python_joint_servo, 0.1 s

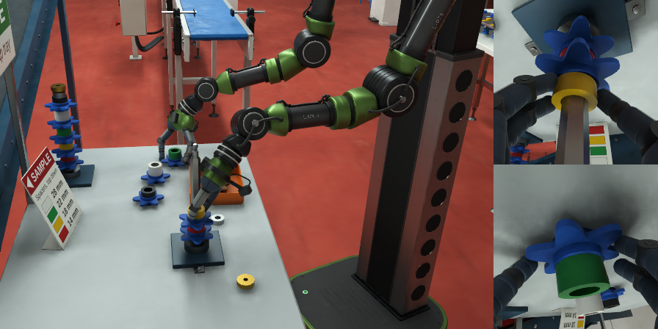R joints 26 3 71 14 -29 -147, 545 -350 22, 40 41 -82, -58 80 12, 69, tips 0 -44 145, 12 42 147, -12 42 147. L joints -12 15 73 -26 -47 -107, 667 99 119, 29 -32 -90, 75 66 0, 32, tips 0 25 145, 12 -24 147, -12 -24 146. Torso joints 740. Base. Camera 1108 1103 809, -44 -77 -46, -88 48 3
right.servo_j([0.454, 0.044, 1.236, 0.237, -0.510, -2.557])
right.gripper.move(0.069)
right.move_thumb(0.000, -0.044, 0.145)
right.move_index(0.012, 0.042, 0.147)
right.move_middle(-0.012, 0.042, 0.147)
left.servo_j([-0.205, 0.269, 1.269, -0.445, -0.828, -1.872])
left.gripper.move(0.032)
left.move_thumb(0.000, 0.025, 0.145)
left.move_index(0.012, -0.024, 0.147)
left.move_middle(-0.012, -0.024, 0.146)
torso.move(0.740)
base.move(0.000, 0.000, 0.000)

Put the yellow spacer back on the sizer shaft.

right.servo_j([0.455, 0.045, 1.235, 0.238, -0.512, -2.557])
right.gripper.move(0.048)
right.move_thumb(0.000, -0.032, 0.145)
right.move_index(0.012, 0.030, 0.147)
right.move_middle(-0.012, 0.030, 0.147)
left.servo_j([-0.205, 0.268, 1.270, -0.446, -0.828, -1.872])
left.gripper.move(0.035)
left.move_thumb(0.000, 0.027, 0.145)
left.move_index(0.012, -0.027, 0.147)
left.move_middle(-0.012, -0.027, 0.146)
